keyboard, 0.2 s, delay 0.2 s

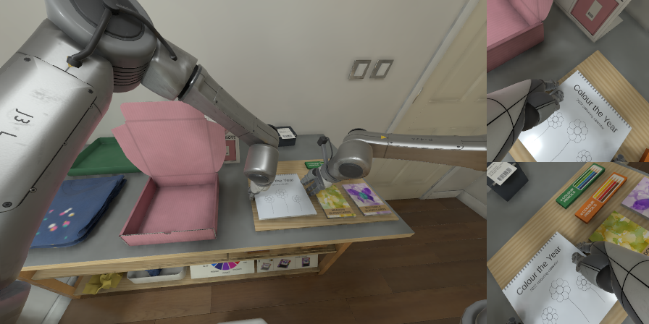R 181 450 411, -77 62 13, 61 66 45, 38, tips 30 104 101, 29 152 109, 5 166 110, -19 156 105. L 118 446 406, 73 62 28, 68 -66 -32, 38, tips 30 -104 101, 28 -152 109, 5 -166 110, -19 -156 105. Base. Head -5 39. Camera 537, 0 63 77, 100 0 0

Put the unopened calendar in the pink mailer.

-
